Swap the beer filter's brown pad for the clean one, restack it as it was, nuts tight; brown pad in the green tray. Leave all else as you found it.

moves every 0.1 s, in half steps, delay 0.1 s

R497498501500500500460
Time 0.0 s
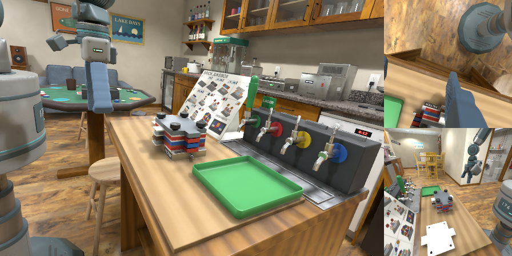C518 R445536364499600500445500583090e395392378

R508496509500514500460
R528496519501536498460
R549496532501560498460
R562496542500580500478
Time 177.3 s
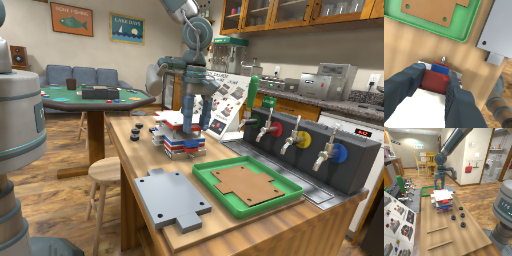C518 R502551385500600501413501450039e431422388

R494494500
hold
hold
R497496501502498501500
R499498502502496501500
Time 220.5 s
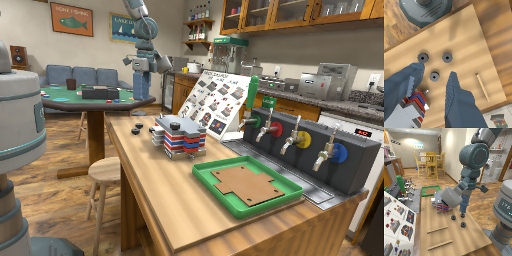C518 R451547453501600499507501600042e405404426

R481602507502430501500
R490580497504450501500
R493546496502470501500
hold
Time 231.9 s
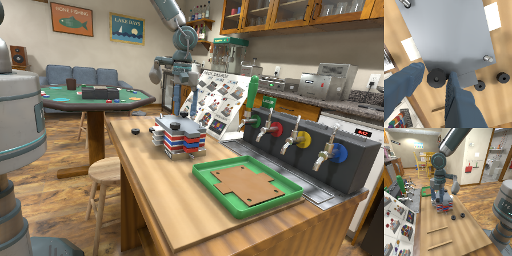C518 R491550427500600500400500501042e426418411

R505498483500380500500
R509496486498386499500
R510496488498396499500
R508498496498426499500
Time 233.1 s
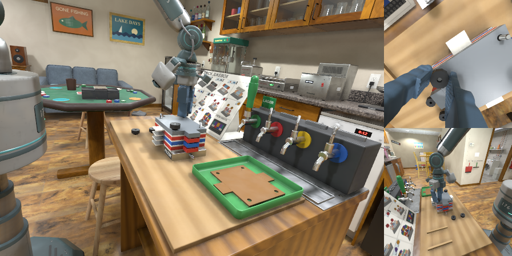C518 R495550424500600500466500406028e427420409

R491498501500554500500
R488498505500584500500
R487498509501606498500
R488498511501618498500
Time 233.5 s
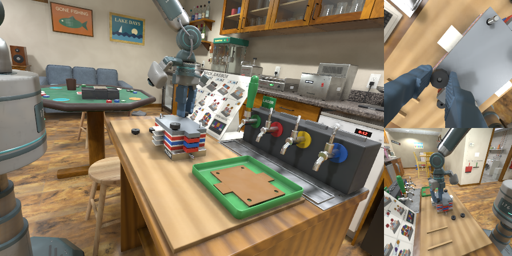C518 R494550425500600500435500424028e427419409

R491498514502622501500
R495498515503620499500
R498498514503620499500
R502498513503620499500
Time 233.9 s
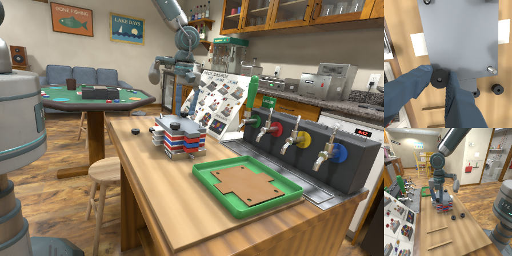C518 R493550427500600499400500502028e426419411

R505498512503620499500
R507498511503620499500
R510498509503622499500
R511498505501622498500
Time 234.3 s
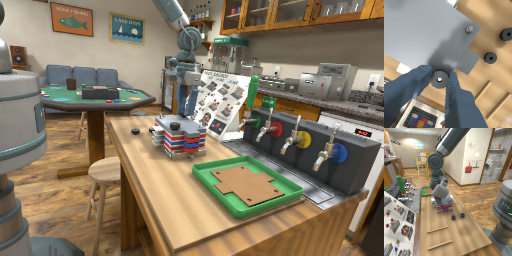C518 R494550430499600499439500579028e427420412

R512498502501620498500
R513498500501620498500
R512498495501620498500
R511498493499620497500
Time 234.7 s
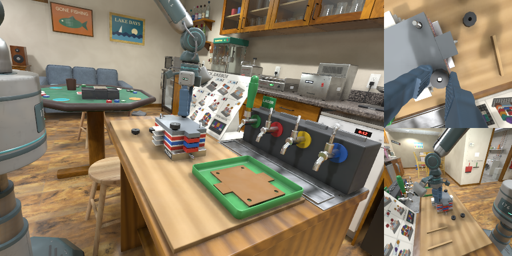C518 R497550431499600500524500597028e428422412

R509498490499620497500
R506498487499620497500
R502498486499620497500
R500498485498620499500
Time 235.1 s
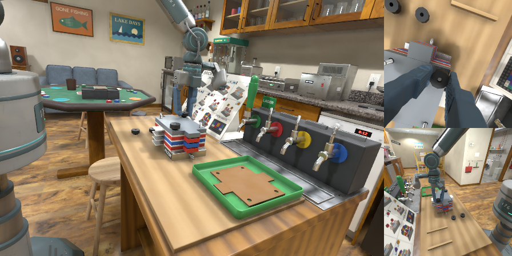C518 R500550428500600501595500531028e429423411

R497498484498620499500
R494498486500620500500
R491498487500620500500
R489498488500608500500
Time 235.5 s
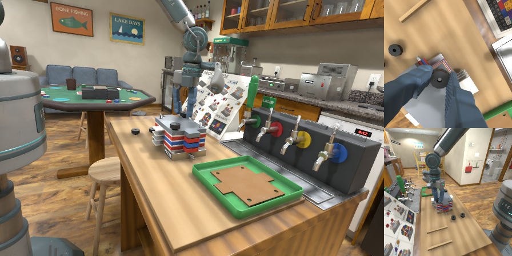C518 R499550426500600501589500454028e429422409

R490498493500586500500
R491498495500556500513
R495498496500526500500
hold
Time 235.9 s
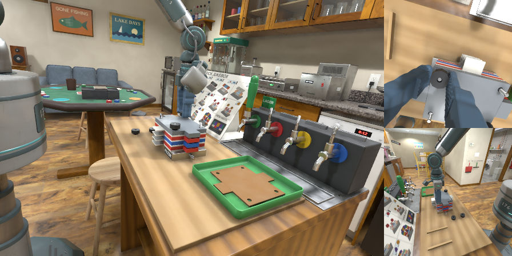C518 R498550424500600500544500410028e429421409

hold
hold
R497496503
hold
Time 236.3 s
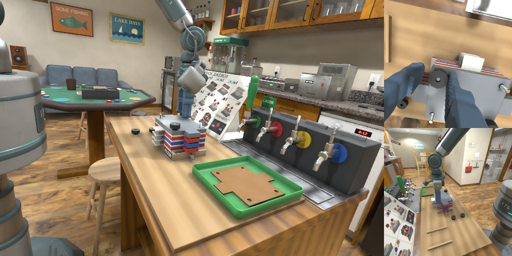C518 R498550423500600500541500409042e429421408

hold
hold
R501496498500490500500
R504496495500474500500
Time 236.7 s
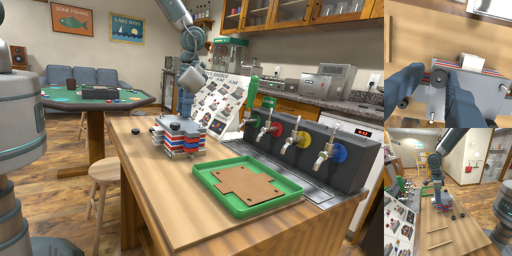C518 R498550424500600500542500409042e429421409

R508496500500436500500
R510496509500400500500
R509498518498384499500
R505498518498380499500
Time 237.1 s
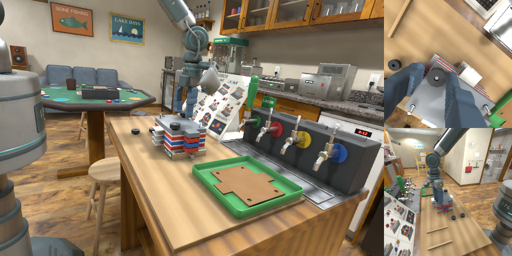C518 R500550424500600500583500445042e429422409

R500496519500380500500
R498496520501380498500
R494496519501380498500
R488496517500380500500
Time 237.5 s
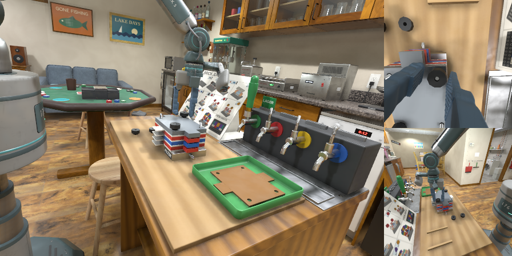C518 R501550429500600500591500541042e430424412

R485496514500380500500
R481498513500380500500
R479498508500380500500
R478498504500380500500
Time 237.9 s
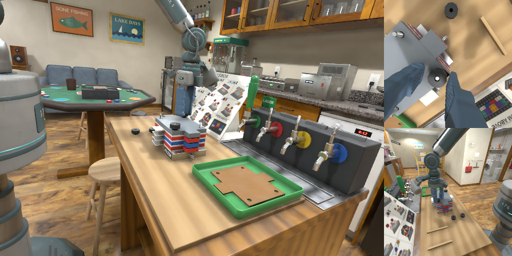C518 R498550431500600500535500594042e429422413

R479496500500380500500
R478496497500380500500
R480498492500380500500
R483498488500380500500
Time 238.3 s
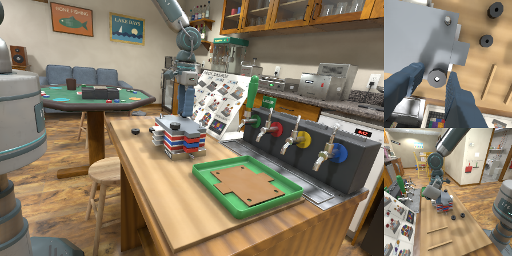C518 R494550431501600500449500586042e427420413

R486498485499380502500
R491496482497380501500
R493496481498380499500
R497496482500386500500
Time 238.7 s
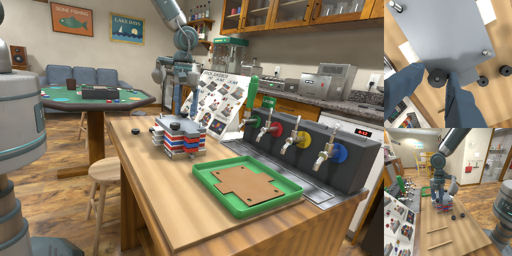C518 R492550428500600500401500513042e426418411

R498498487500416500500
R500498492498448499500
R503498499498476499500
R503498503500494500460
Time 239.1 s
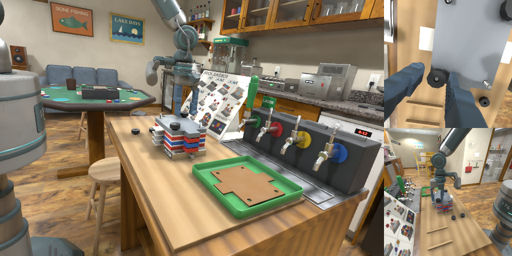C518 R492550425500600500409500459042e426418410

R501498503
hold
hold
R496496501500506500500
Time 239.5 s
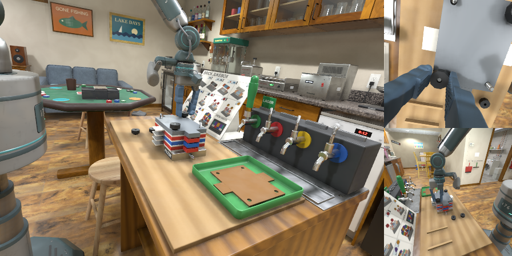C518 R493550426500600500409500459028e426419410

R494496505500540500500
R495496509500578500500
R496496513500604500500
R498496514500616500500
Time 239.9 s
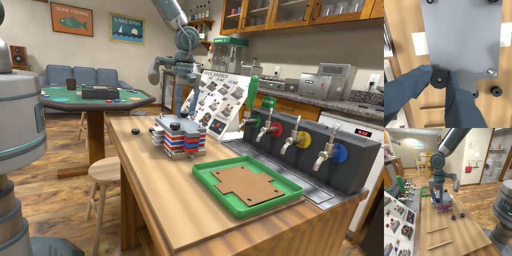C518 R493550427500600500400500497028e426419410

R502496515500618500500
R504496514500620500500
R507496511501620498500
R510496509501620498500
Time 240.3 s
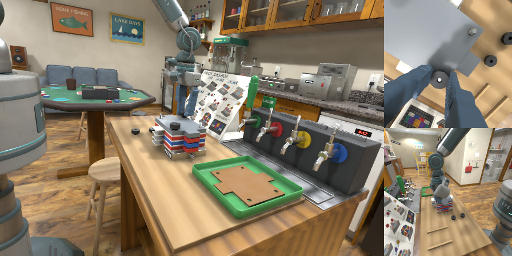C518 R494550430500600500435500576028e427420412

R511496505501620498500
R512496502501620498500
R513496498501620498500
R512496495501620498500
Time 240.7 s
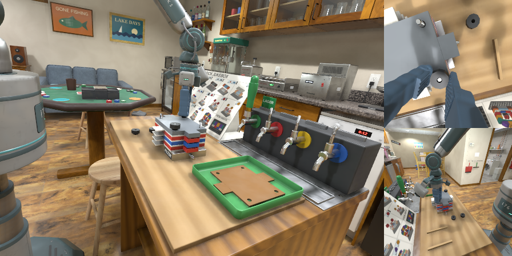C518 R497550431499600500529500596028e428422412

R511496491501620498500
R509496490501620498500
R506496487501620498500
R503496484501620498500
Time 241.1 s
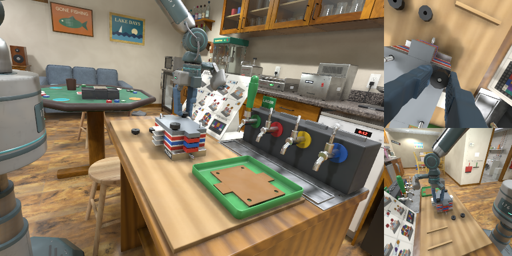C518 R499550429500600500588500547028e429423412

R500496485500620500500
R497496484500620500500
R492496485500620500500
R490496486500618500500
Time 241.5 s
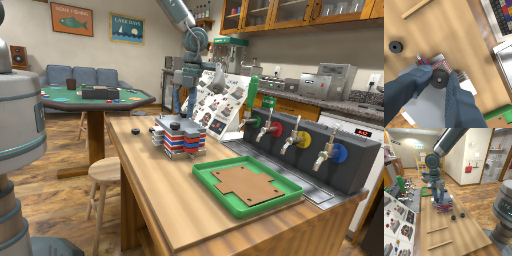C518 R500550426500600500592500461028e429423410

R489496488500606500500
R488496492500586500513
R491496495500550500500
hold
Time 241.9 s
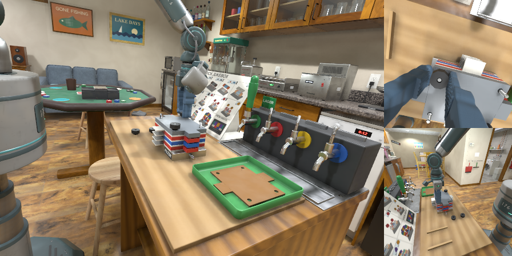C518 R498550424500600500542500409036e429421409

hold
hold
hold
R497496501500500500500
R498496499500498500500
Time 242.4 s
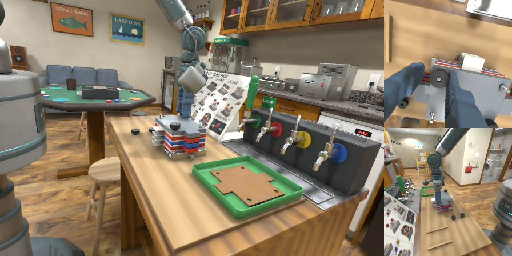C518 R498550424500600500541500409042e429421409

R501496498500490500500
R503496497500474500500
R508498502500436500500
R510498509500400500500
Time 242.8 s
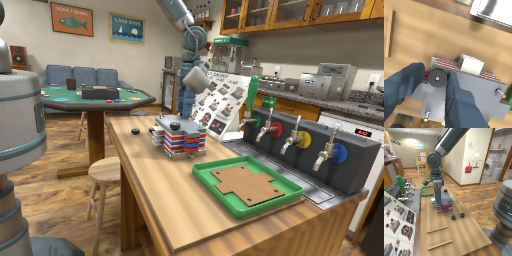C518 R499550423500600500554500416042e429422408

R510498516501384498500
R505496518501380498500
R500496519499380497500
R498496520499380497500
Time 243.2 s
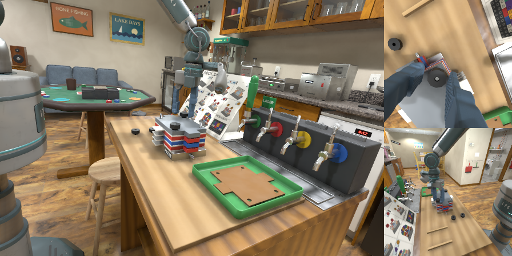C518 R501550426500600500599500487042e430423410

R494498519500380500500
R488498517500380500500
R485496514500380500500
R481496513500380500500
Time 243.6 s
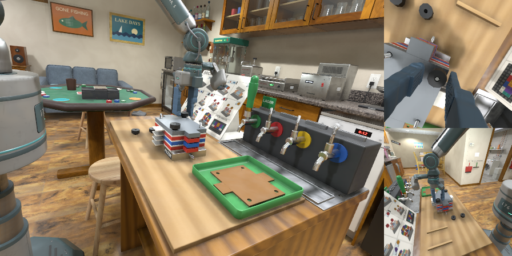C518 R500550430500600500572500569042e429424412

R479498508500380500500
R478498504500380500500
R479496500500380500500
R478496495500380500500
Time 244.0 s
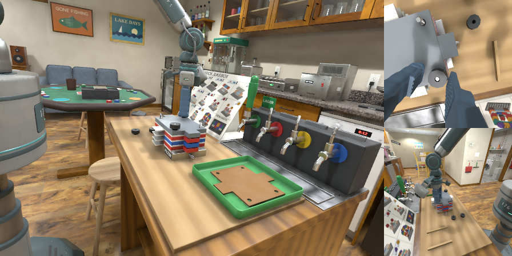C518 R495550432500600500480500598042e427421413

R480496492500380500500
R483498488500380500500
R486498485500380500500
R488498484498380499500
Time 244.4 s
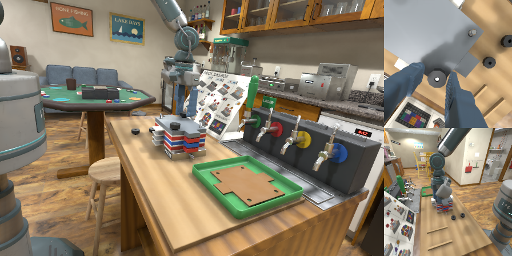C518 R492550430500600500416500555042e426419412

R493496481498380499500
R497496482497386501500
R500498485499412502500
R500498492500444500500
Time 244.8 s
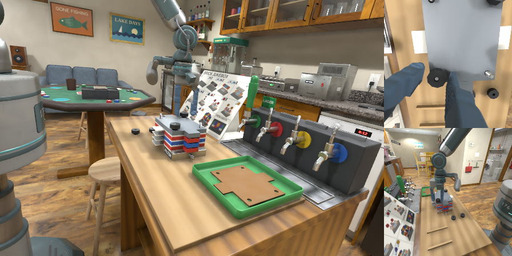C518 R492550426500600500405500468042e426418410

R503498499498474499500
R503496503498492499460
hold
hold
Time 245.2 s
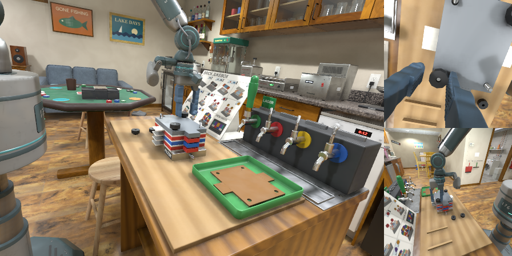C518 R493550426500600500410500456041e426419410

hold
hold
hold
R496496501501506498500
R495496503501532498500
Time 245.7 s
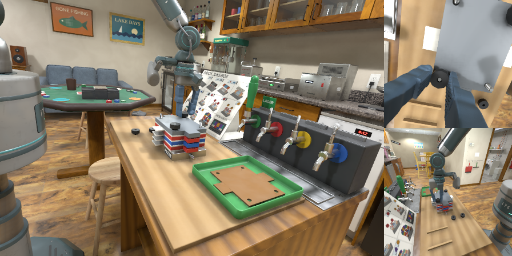C518 R493550426500600500410500456028e426419410

R494496506501562498500
R495496511501592498500
R498496514501612498500
R500496515501620498500
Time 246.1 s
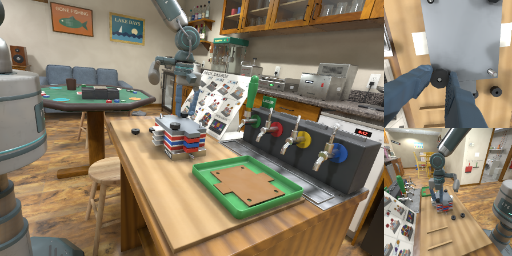C518 R493550427500600500400500497028e426419411

R504496514501622498500
R507496513501620498500
R510496509501620498500
R511496505501620498500
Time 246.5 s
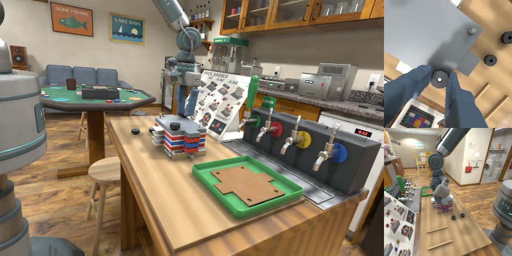C518 R494550430499600500435500576028e427420412

R511496504501620498500
R513496500501620498500
R511496497501622498500
R511496493501622498500
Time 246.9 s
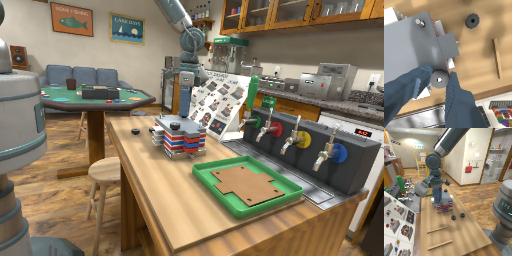C518 R497550431499600500518500598028e428422412

R509496490500620500500
R508496488500620500500
R504496487498618499500
R502496488498594499500
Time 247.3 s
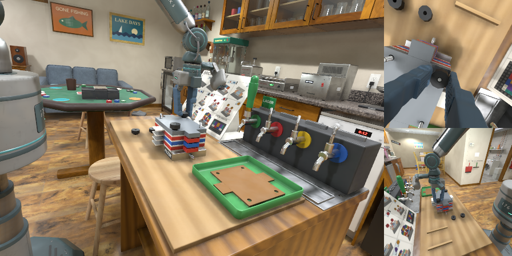C518 R500550429500600501593500538028e429423411

R499496491498566499500
R499496496498536499500
R499496497
hold
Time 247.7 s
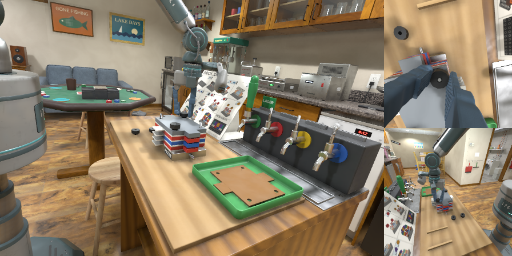C518 R500550427500600500600500499028e429423410

hold
R498496499500504500513
hold
hold
hold
